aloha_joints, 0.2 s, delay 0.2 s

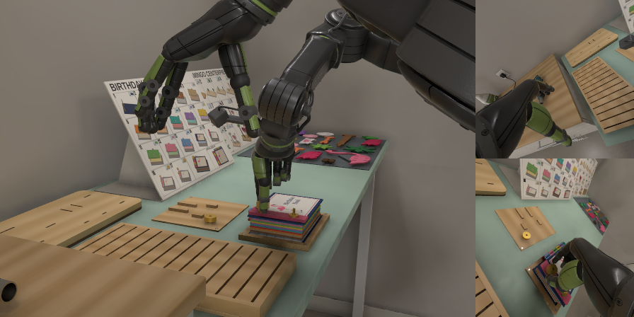R joints 107 11 -115 98 -93 100 -28, 462 -88 46, 0 1 -100, 34 -94 -1, 15, tips 15 26 125, 15 68 126, 7 43 74, -10 41 66, -21 40 59. L joints 113 60 -83 116 82 -88 56, 456 240 240, 0 0 -100, -100 0 0, 96, tips 15 12 123, 21 -106 124, 4 -106 125, -13 -107 122, -28 -104 102. Torso joints 334. Base. Camera 261 763 331, 27 -93 -23, -96 -29 2
[1.979, 1.051, -1.455, 2.032, 1.425, -1.542, 0.976, 1.00, 0.015, 0.012, 0.123, 0.021, -0.106, 0.124, 0.004, -0.106, 0.125, -0.013, -0.107, 0.122, -0.028, -0.104, 0.102, 1.870, 0.196, -2.003, 1.706, -1.621, 1.737, -0.488, 0.16, 0.015, 0.026, 0.125, 0.015, 0.068, 0.126, 0.007, 0.043, 0.074, -0.010, 0.041, 0.066, -0.021, 0.040, 0.059, 0.334, 0.000, 0.000, 0.000]

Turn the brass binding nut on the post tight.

[1.978, 1.052, -1.455, 2.031, 1.425, -1.541, 0.974, 1.00, 0.015, 0.012, 0.123, 0.021, -0.106, 0.124, 0.004, -0.106, 0.125, -0.013, -0.107, 0.122, -0.028, -0.104, 0.102, 1.892, 0.236, -2.014, 1.807, -1.722, 1.668, -0.620, 0.00, 0.015, 0.032, 0.125, 0.015, 0.062, 0.126, 0.007, 0.043, 0.074, -0.010, 0.041, 0.065, -0.021, 0.040, 0.059, 0.334, 0.000, 0.000, 0.000]
